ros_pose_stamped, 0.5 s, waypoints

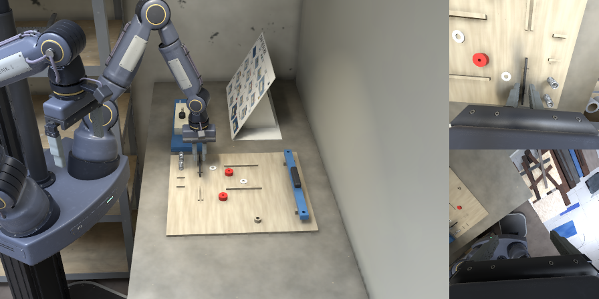R 381 -230 520, 0 0 -100, 0 -100 0, 110. L 286 423 54, 0 -1 -100, -87 -49 0, 19. Base. Camera 1055 -919 1138, -37 74 -56, 89 45 0
right_pose: {position: {x: 0.3809, y: -0.2301, z: 0.5202}, orientation: {x: 1.000, y: 0.000, z: -0.001, w: 0.000}}
right_gripper: {position: 0.1100}
left_pose: {position: {x: 0.2856, y: 0.4231, z: 0.0539}, orientation: {x: 0.864, y: -0.503, z: 0.001, w: 0.003}}
left_gripper: {position: 0.0189}
base: {forward: 0.0000, left: 0.0000, turn_left: 0.000}

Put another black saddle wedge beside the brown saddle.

right_pose: {position: {x: 0.3803, y: -0.2302, z: 0.5204}, orientation: {x: 1.000, y: 0.000, z: 0.000, w: 0.000}}
left_pose: {position: {x: 0.2855, y: 0.4232, z: 0.0364}, orientation: {x: 0.864, y: -0.503, z: 0.002, w: 0.002}}
base: {forward: 0.0000, left: 0.0001, turn_left: 0.000}
